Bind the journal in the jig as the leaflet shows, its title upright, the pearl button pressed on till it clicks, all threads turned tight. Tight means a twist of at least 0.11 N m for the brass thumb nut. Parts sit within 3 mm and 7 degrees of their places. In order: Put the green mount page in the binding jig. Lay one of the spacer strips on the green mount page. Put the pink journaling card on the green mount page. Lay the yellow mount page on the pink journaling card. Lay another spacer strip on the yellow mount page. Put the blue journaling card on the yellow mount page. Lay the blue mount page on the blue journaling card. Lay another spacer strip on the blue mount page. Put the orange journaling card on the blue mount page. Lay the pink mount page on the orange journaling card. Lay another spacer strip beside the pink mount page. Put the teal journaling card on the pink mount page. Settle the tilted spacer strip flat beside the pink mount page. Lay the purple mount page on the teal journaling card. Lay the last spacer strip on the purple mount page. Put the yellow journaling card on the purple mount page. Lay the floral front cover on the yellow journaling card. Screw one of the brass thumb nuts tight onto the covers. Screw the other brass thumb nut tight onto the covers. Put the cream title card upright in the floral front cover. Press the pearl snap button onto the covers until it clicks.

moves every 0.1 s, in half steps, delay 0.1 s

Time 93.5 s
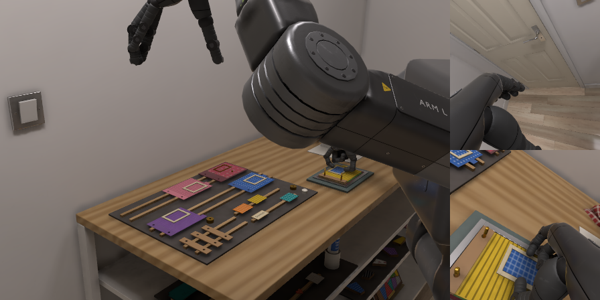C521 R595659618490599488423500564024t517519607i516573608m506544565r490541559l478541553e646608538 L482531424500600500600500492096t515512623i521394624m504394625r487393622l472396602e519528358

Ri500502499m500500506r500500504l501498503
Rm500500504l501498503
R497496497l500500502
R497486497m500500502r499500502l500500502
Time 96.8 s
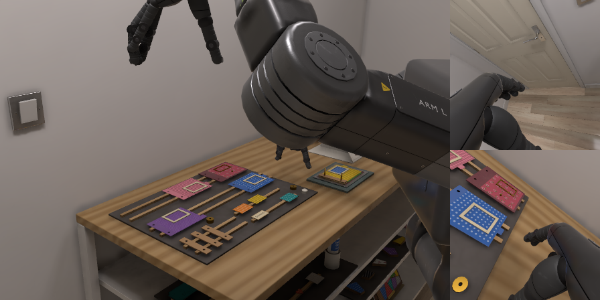C521 R545646604496600497423499564096t515488623i523604625m506606626r490540566l479539559e633608548 L482531424500600500600500492096t515512623i521394624m504394625r487393622l472396602e519528358

R391510466507500498500
R396518467507500498500
R404522470505500497500
R428518476504500498500
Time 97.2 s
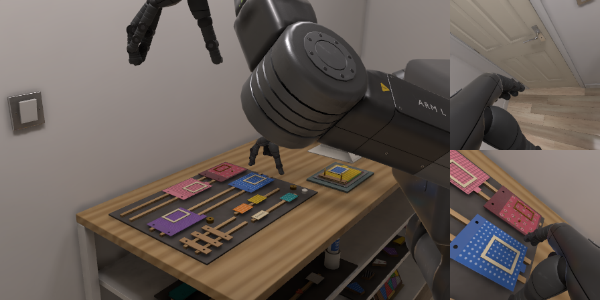C521 R526650598498600501423498564096t515488623i523604625m506606626r490540566l479539559e618610552 L482531424500600500600500492096t515512623i521394624m504394625r487393622l472396602e519528358

R454512483
R477504490
hold
hold
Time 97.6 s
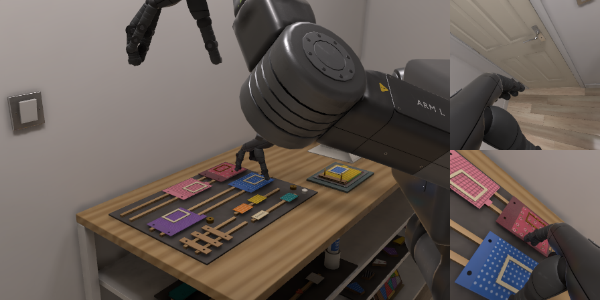C521 R519651596498600502423497564096t515488623i523604625m506606626r490540566l479539559e613611552 L482531424500600500600500492096t515512623i521394624m504394625r487393622l472396602e519528358

hold
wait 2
R503498497
hold
hold
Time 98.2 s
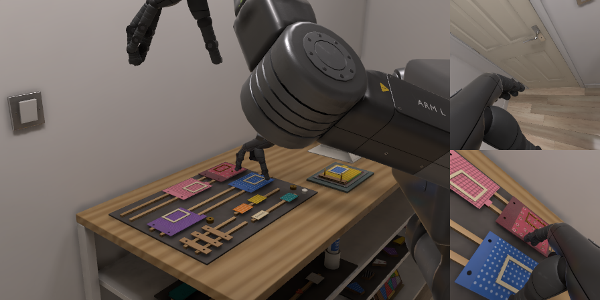C521 R520651596498600501423497564096t515488623i523604625m506606626r490540566l479539559e613611552 L482531424500600500600500492096t515512623i521394624m504394625r487393622l472396602e519528358

hold
R503506497
R502514494
R502524494502498501500
R501526496
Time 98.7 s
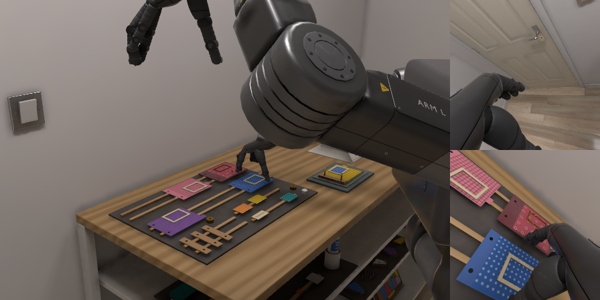C521 R520654596498600502423497564096t515488623i523604625m506606626r490540566l479539559e613613551 L482531424500600500600500492096t515512623i521394624m504394625r487393622l472396602e519528358

R501526496
R500518497
R501510498
hold
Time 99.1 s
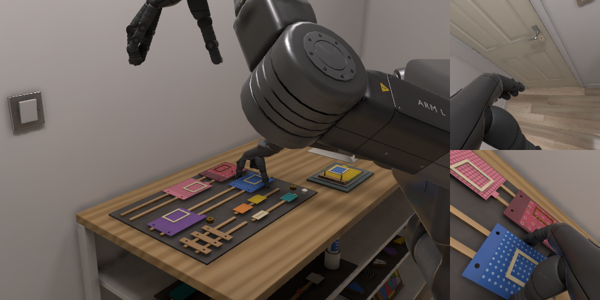C521 R520659595497600502422496563096t515487623i523604625m506606626r490540566l479539559e613614550 L482531424500600500600500492096t515512623i521394624m504394625r487393622l472396602e519528358

hold
Rt500506502i500498501m500497500
Rt500508502i500492501m500492500
Ri500491500m500489499
Ri500499500m500495500
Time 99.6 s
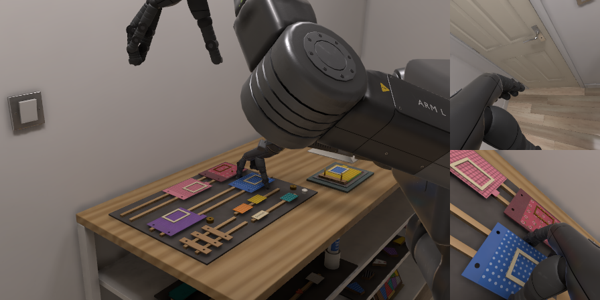C521 R520659595497600502422497563096t515489623i523599626m506601625r490540566l479539559e613614550 L482531424500600500600500492096t515512623i521394624m504394625r487393622l472396602e519528358

Rt500503501i500503500
Rt500507503i500498501m500499501r500500499
Rt500509503m500497500r500500497l500500497
hold
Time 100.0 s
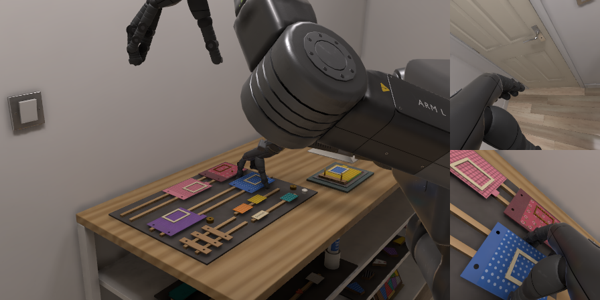C521 R520659595497600502422497563094t515490623i523599626m506599625r490540565l479539559e613614550 L482531424500600500600500492096t515512623i521394624m504394625r487393622l472396602e519528358

R498498499t500508502r500500497
R498496499r500500497l501501498
Rl501501498
R501496498
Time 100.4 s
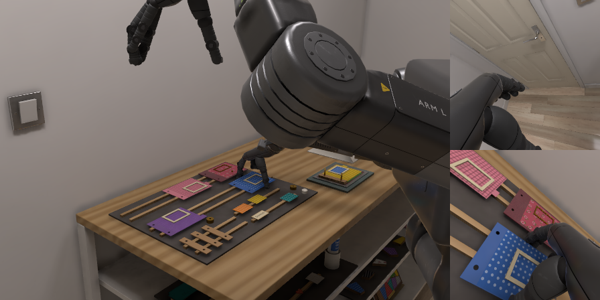C521 R520659595497600502422497563092t515491624i524599626m506598625r490540561l479540555e613614550 L482531424500600500600500492096t515512623i521394624m504394625r487393622l472396602e519528358

R501492498i500497500m500497500r500501498l500501498
R500486497
R498480499
R500472497
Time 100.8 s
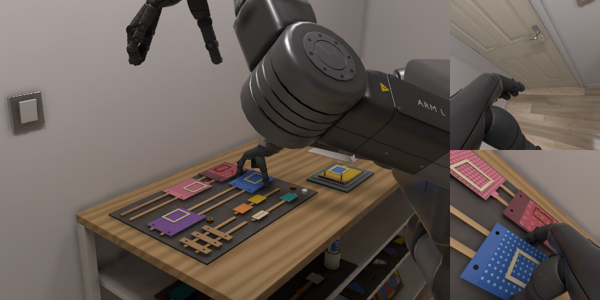C521 R520657595497600502422496563092t515492624i524599625m506597625r490541559l478541553e614613550 L482531424500600500600500492096t515512623i521394624m504394625r487393622l472396602e519528358

R501468498
R501474498
hold
hold
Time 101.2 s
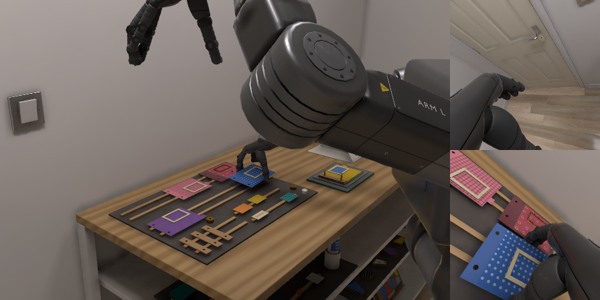C521 R520652595497600502423496563091t515492624i524599625m506597625r490541559l478541553e614612551 L482531424500600500600500492096t515512623i521394624m504394625r487393622l472396602e519528358

hold
R514492502
R536482508
R565470514498500499500
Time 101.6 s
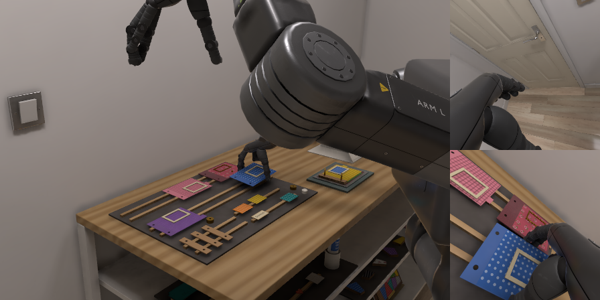C521 R523651596497600502422496563091t515492624i524599625m506597625r490541559l478541553e617611551 L481531424500600500600500492096t515512623i521394624m504394625r487393622l472396602e519528358

R591464521496502499500
R605470526
R612482527497500500500
R612492527496500499500t500505501i500496501r500501499
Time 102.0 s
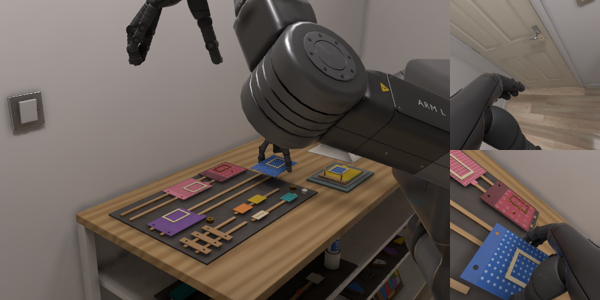C521 R547645602497600500423498564091t515492624i524599625m506597625r490541559l478541553e632608548 L482531424500600500600500492096t515512623i521394624m504394625r487393622l472396602e519528358

R614496528496500499500
R613498529496500499500
R611500528496500499500
R612502527496500499500
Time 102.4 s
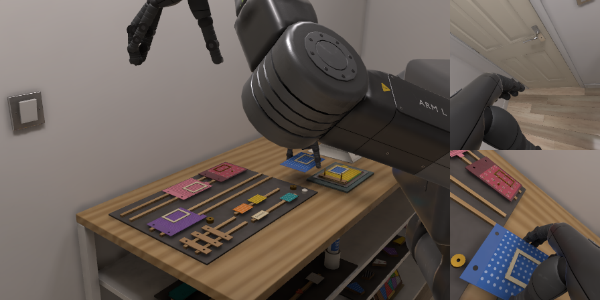C521 R571645609497600496423500564091t515491624i524598625m506597625r490542558l478541553e644606542 L482531424500600500600500492096t515512623i521394624m504394625r487393622l472396602e519528358

R612504527
R609510527496500499500
R601516524
R576514519
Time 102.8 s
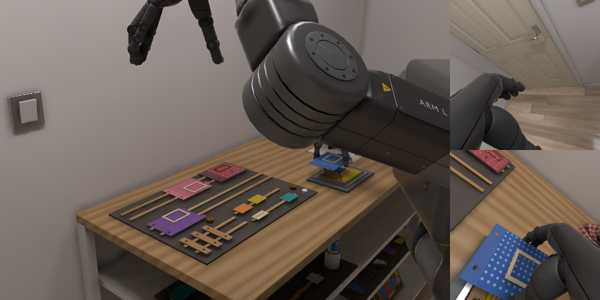C521 R591648614497600494423502563091t515491624i524598625m506597625r490542558l478541553e652604537 L482531424500600500600500492096t515512623i521394624m504394625r487393622l472396602e519528358

R550508512498502499500
R523502504
hold
R498498499
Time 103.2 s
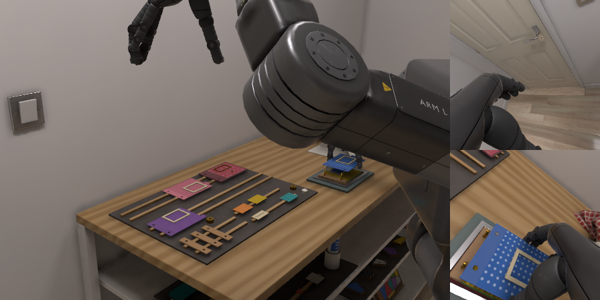C521 R598649615497600493423502564091t515491624i524598625m506597625r490542558l478541553e653603536 L482531424500600500600500492096t515512623i521394624m504394625r487393622l472396602e519528358

hold
R497498497
R488502489
R479506482500500503500
R482506484
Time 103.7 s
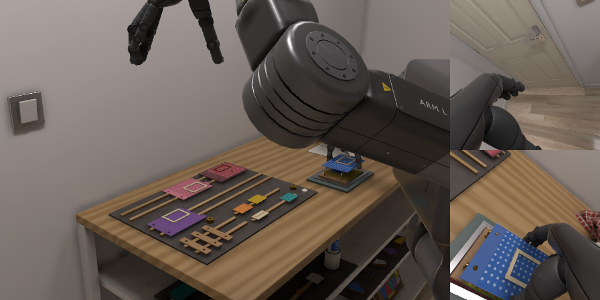C521 R596650614497600493423502564091t515491624i524598625m506597625r490542558l478541553e653604535 L482531424500600500600500492096t515512623i521394624m504394625r487393622l472396602e519528358

hold
R498500499
hold
R498498499
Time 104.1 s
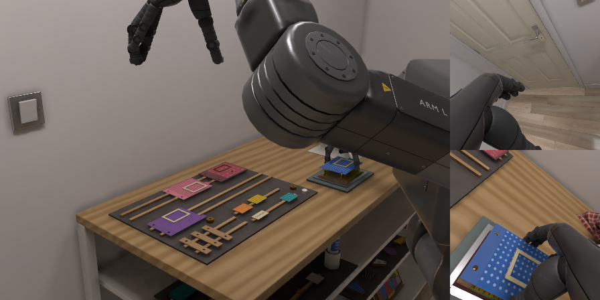C521 R595651613496600493423501564091t515491624i524598625m506597625r490542558l478541553e653605534 L482531424500600500600500492096t515512623i521394624m504394625r487393622l472396602e519528358

hold
hold
hold
R497498497
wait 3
R498498499499498502500
hold
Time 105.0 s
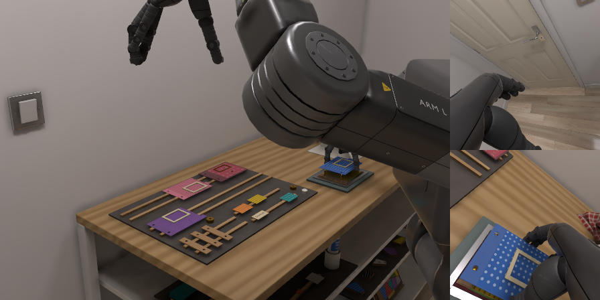C521 R595651613496600493423501564091t515491624i524598625m506597625r490542558l478541553e653605534 L482531424500600500600500492096t515512623i521394624m504394625r487393622l472396602e519528358

R498502499
R497508497
R498514496
R498516499
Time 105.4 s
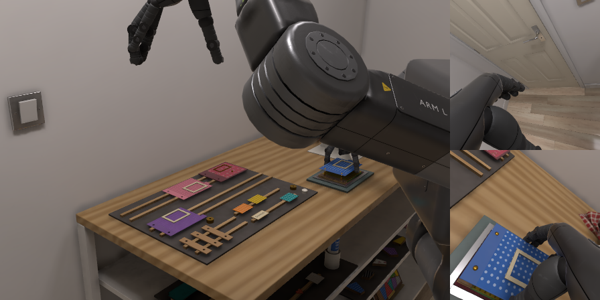C521 R595653613496600492423501563092t515491624i524598625m506597625r490542558l478541553e652606534 L482531424500600500600500492096t515512623i521394624m504394625r487393622l472396602e519528358

R498518499
R498518499t501504502i499497501m500498501
R498512499t500501500i500499500m500499500
Rt499500500i500501500m500501500
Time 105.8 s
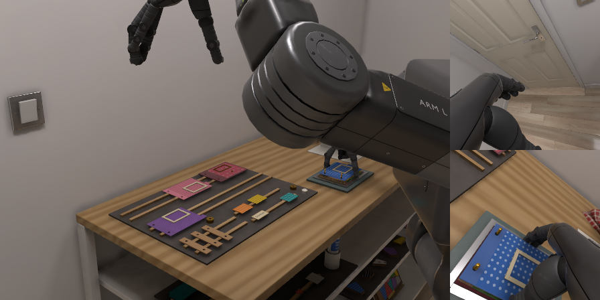C521 R595656613495600493423501563092t515490623i523598626m506596625r490542558l478541553e651607534 L482531424500600500600500492096t515512623i521394624m504394625r487393622l472396602e519528358

Rt499500500i500502500m500503500
Rt500499500i500503500m500503500
Rt500498499i500503500m500504500
Rt501497499i500505499m500509501r500500501l500500501
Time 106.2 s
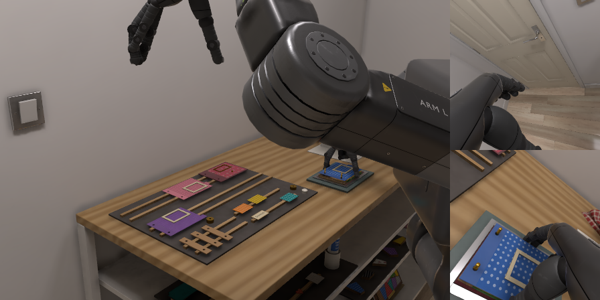C521 R595656613495600493423500563096t515489623i524602625m506598625r490542558l478541553e651607534 L482531424500600500600500492096t515512623i521394624m504394625r487393622l472396602e519528358

Rm500511501r500500502
Rt500499500m500511500l500499502
Rm499508500r500500502l501498503
Rm499502500r500500502l501498503
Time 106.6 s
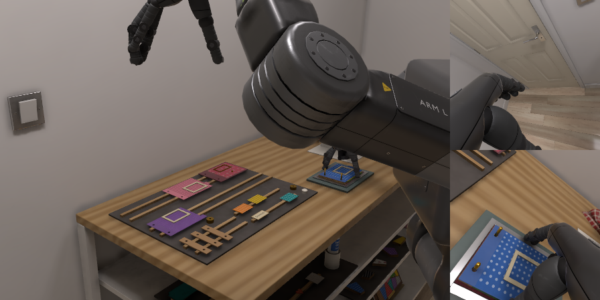C521 R595657613495600493423501563096t515487623i524605624m506610625r490542561l478540555e651607533 L482531424500600500600500492096t515512623i521394624m504394625r487393622l472396602e519528358

Rt500501500m500499500r500500502l500499504
R498494496m500496500r500500502l500500502
R498488496m500496500r500500502l500500502
R500478497m500496500r500500502
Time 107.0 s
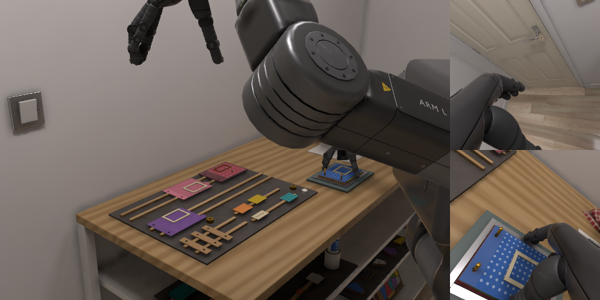C521 R595656613496600493423501563096t515487623i524605624m506608625r490541563l478539559e651607534 L482531424500600500600500492096t515512623i521394624m504394625r487393622l472396602e519528358

R498462499
R497450500r500499501
R497456500r500499501
R498470499
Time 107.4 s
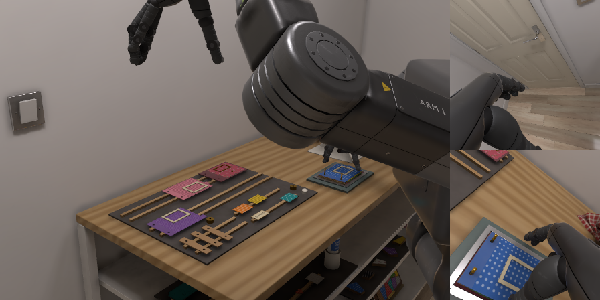C521 R595647613496600493423501563096t515488623i524605624m506606625r490541565l479539559e653604535 L482531424500600500600500492096t515512623i521394624m504394625r487393622l472396602e519528358

R498484499r500499501
hold
hold
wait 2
Ri497500500m499484499
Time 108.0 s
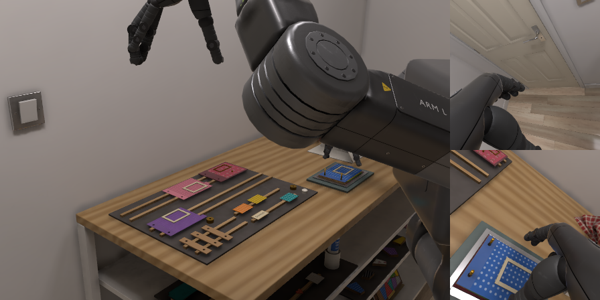C521 R595646613496600492423501563096t515488623i524605624m506606625r490540566l479539559e653603535 L482531424500600500600500492096t515512623i521394624m504394625r487393622l472396602e519528358

Ri494500499m499453485
Ri493500499m500446465
Ri495501499m501461455
Rm502484466
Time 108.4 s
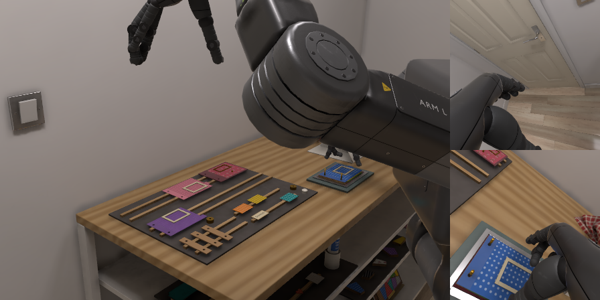C521 R595646613496600493423501563073t515487623i516602625m505548591r490540566l479539559e653603535 L482531424500600500600500492096t515512623i521394624m504394625r487393622l472396602e519528358

hold
hold
hold
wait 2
R485496487500494500500t500507502i499497501e504494501
